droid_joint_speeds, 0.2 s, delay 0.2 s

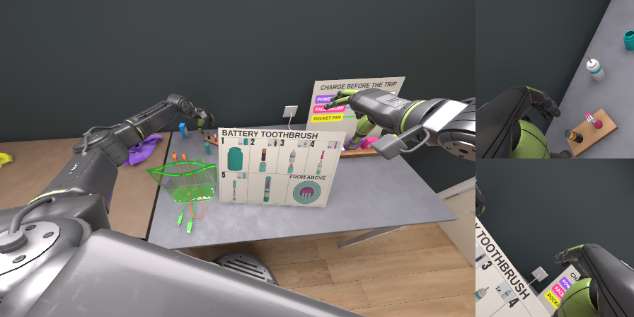R joints 70 58 -49 132 56 -68 34, 471 -147 354, 42 10 -90, 74 53 41, 96, tips 15 -12 123, 23 106 124, 6 106 125, -10 40 66, -21 39 60. L joints 62 44 -64 60 71 -47 -3, 646 339 79, 1 0 -100, -97 26 -1, 49, tips 15 -15 124, 23 -78 125, 7 -79 125, -10 -40 66, -22 -39 60. Torso joints 457. Base. Camera 96 21 619, 59 17 -79, 27 -96 0

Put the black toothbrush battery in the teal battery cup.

[0.00, 0.00, 0.00, 0.00, 0.00, 0.00, 0.00, 0.00, 0.000, 0.000, 0.000, 0.000, 0.000, 0.000, 0.000, 0.000, 0.000, 0.000, 0.000, 0.000, 0.000, 0.000, 0.000, -0.06, -0.04, 0.00, -0.04, -0.03, 0.07, 0.01, 0.55, 0.000, -0.026, 0.000, 0.000, 0.026, -0.003, 0.000, 0.021, 0.000, 0.000, 0.000, 0.000, 0.000, 0.000, 0.000, 0.000, 0.000, 0.000, 0.00]
